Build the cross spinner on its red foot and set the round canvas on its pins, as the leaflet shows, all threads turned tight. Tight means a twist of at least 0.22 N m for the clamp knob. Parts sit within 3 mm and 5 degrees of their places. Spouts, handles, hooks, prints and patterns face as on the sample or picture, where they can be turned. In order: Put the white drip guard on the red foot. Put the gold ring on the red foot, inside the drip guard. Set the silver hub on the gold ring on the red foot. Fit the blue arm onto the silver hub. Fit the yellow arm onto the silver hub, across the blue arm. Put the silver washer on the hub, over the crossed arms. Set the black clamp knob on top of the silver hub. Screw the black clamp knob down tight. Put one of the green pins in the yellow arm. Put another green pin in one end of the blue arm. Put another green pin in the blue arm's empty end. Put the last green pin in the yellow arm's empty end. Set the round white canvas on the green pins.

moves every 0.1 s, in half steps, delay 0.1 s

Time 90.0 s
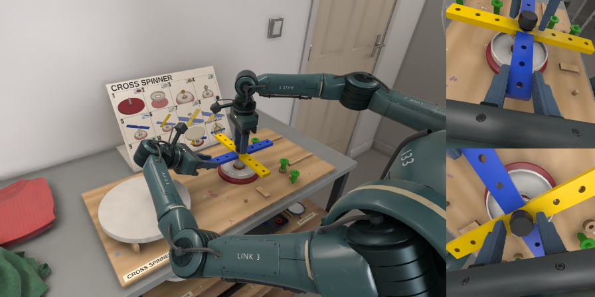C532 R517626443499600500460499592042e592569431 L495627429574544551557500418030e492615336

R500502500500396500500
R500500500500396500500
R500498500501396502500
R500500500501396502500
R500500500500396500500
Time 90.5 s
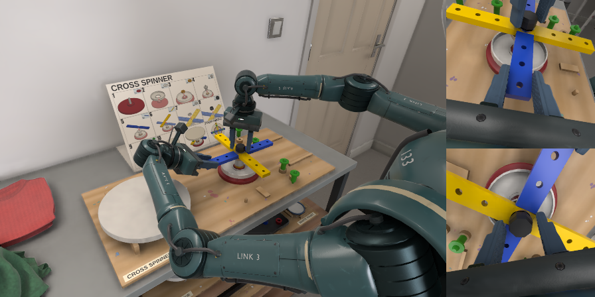C532 R517626443499600500402499519042e592570431 L495627429574544551557500418030e492615336

R500500500500396500500
R500500500500396500500
R500500500500398500500
R500500500501414502500
R500500500501432502500
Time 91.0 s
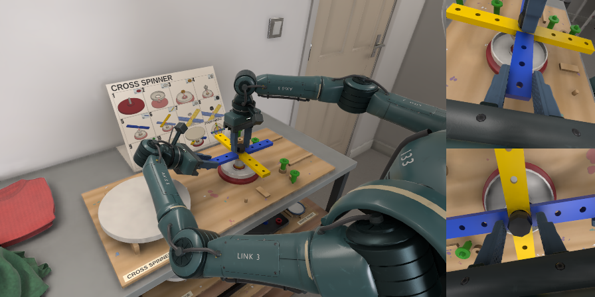C532 R517626443500600499427499432042e591571431 L495627429574544551557500418030e492615336

R500500500500462500500
hold
R500500500500498500500
R500500500500500500460
R500500500502500499460
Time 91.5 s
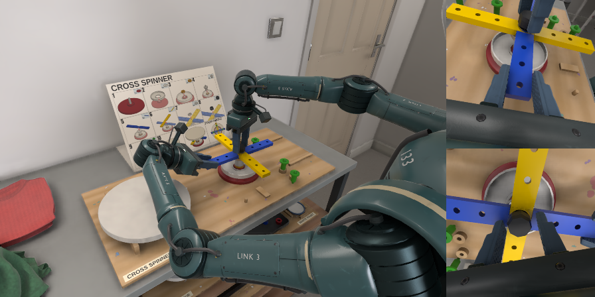C532 R517626443500600499446499416041e591571431 L495627429574544551557500418030e492615336

R500500500502500499463
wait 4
R499504498
R499506498498504501500
R499506498498526501500
R499506498500552500500e500494500
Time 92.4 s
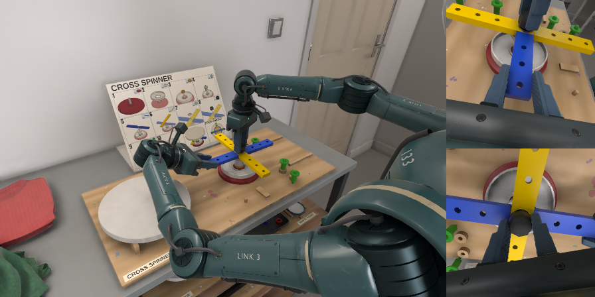C532 R517626444500600500445500417029e591571431 L495627429574544551557500418030e492615336

R499506498500578500500
R499506498500596500500
R499506498498604501500
R499506498497606499500
R499506498497606499500
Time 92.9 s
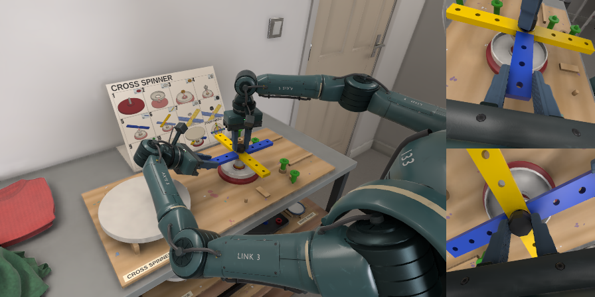C532 R517626444499600500403499474029e592570431 L495627429574544551557500418030e492615336

R499506498499606498500
R499506498499606498500
R499506498500606500500
R501506497498606501500
R501506497498606501500
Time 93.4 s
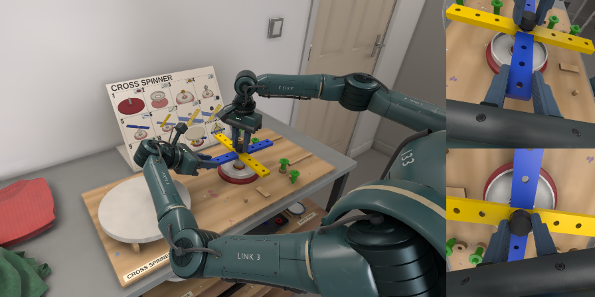C532 R517626444500600501424499565029e591569431 L495627429574544551557500418030e492615336

R499506498497606499500
R499506498497606499500
R499506498497606499500
R499508498498606501500
R501508497498606501500
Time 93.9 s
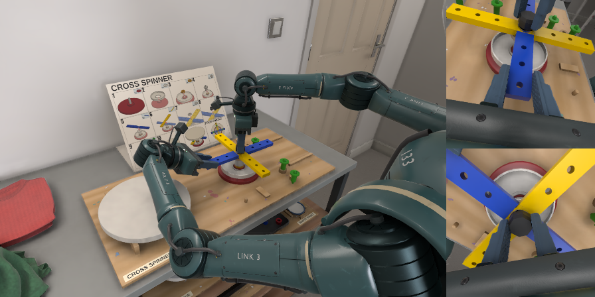C532 R517626444500600501511499599029e591568431 L495627429574544551557500418030e492615336

R499508498498606501500
R499508498497606499500
R499508498498606501500e498492497
R499508498498606501500
R499508498498606501500
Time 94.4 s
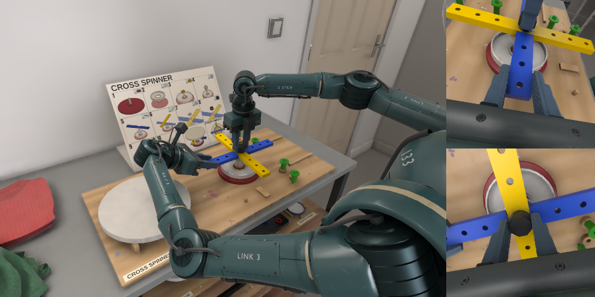C532 R517626444501600502589498546029e591567430 L495627428574544551557500418030e492615336

R499508498498606501500
R499508498498606501500
R499508498498606501500
R499508498498606501500
R499508498498606501500
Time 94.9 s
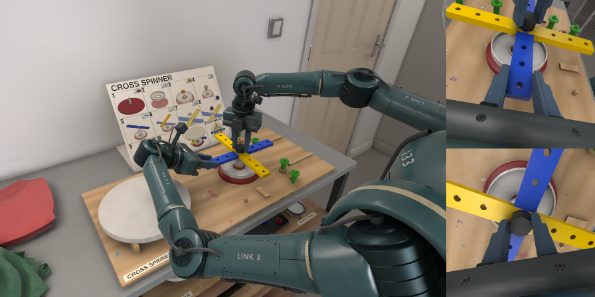C532 R517626444501600501588499453029e590565429 L495627428574544551557500418030e492615336

R499508498498604501500
R499508498500588500500
R499508498500568500500
R499508498500540500500
hold
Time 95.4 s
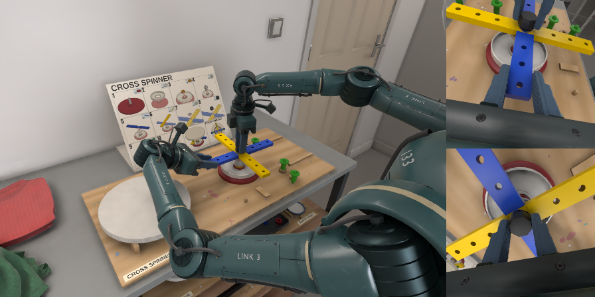C532 R517626444501600500524500403029e590564429 L495627428574544551557500418030e492615336

hold
R499506498500500500513
R499504498
R499502498
R500498500500496500500
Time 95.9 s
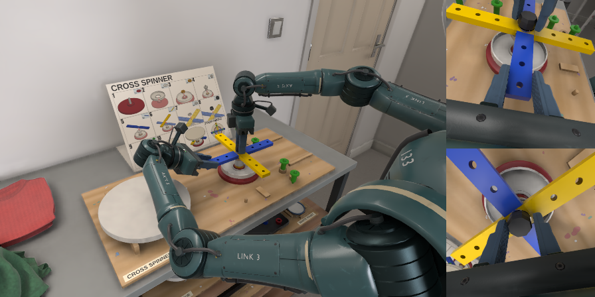C532 R517626443501600500518500402039e590564429 L495627429574544551557500418030e492615336

R501498502498476501500
R501500502500450500500
R501500502501422502500
R500500500501404502500
R500500500500398500500
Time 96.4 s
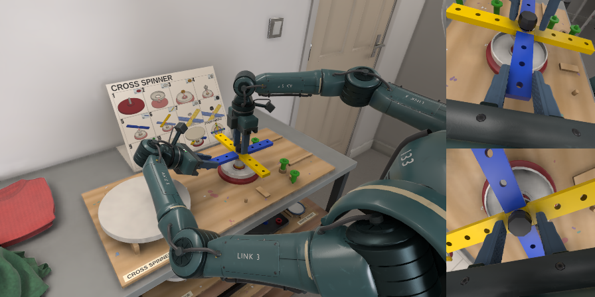C532 R517626443501600500551500414042e591565429 L495627429574544551557500418030e492615336

R500500500500398500500
R500500500500396500500
R501500502501396502500
R500500500501396502500
R498500501500396500500
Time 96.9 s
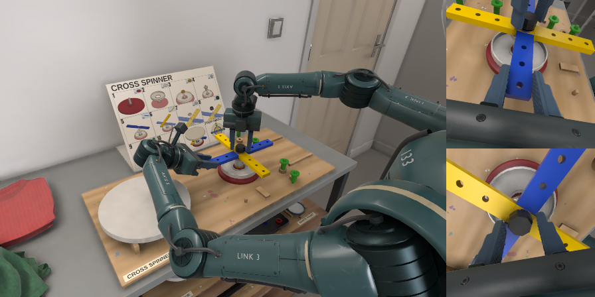C532 R517626443500600500600500492042e591566430 L495627429574544551557500418030e492615336

R499500498500396500500
R500500500500396500500
R501500502501396502500
R500500500501396502500
R500500500500396500500
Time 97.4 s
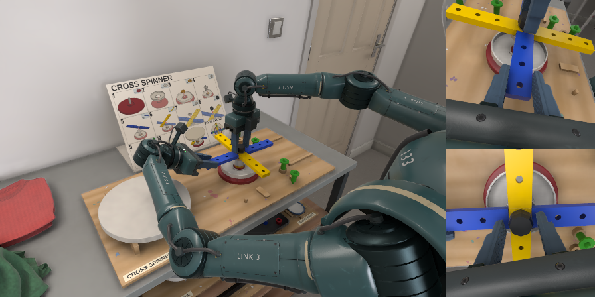C532 R517626443500600500563500577042e591568431 L495627429574544551557500418030e492615336

R499500498500396500500
R499500498501396502500
R500500500501396502500
R498500501500398500500
R500502500500398500500
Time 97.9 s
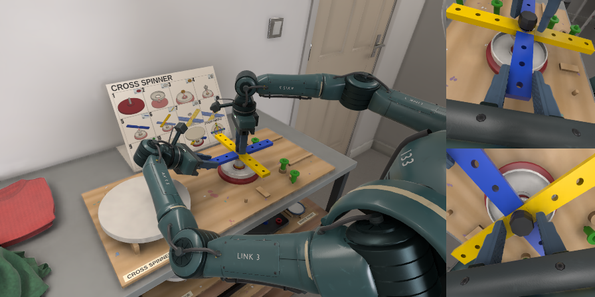C532 R517626443499600500472499596042e592569431 L495627429574544551557500418030e492615336

R500502500500396500500
R501500502500394500500
R500498500501396502500
R500500500501396502500
R500500500500396500500
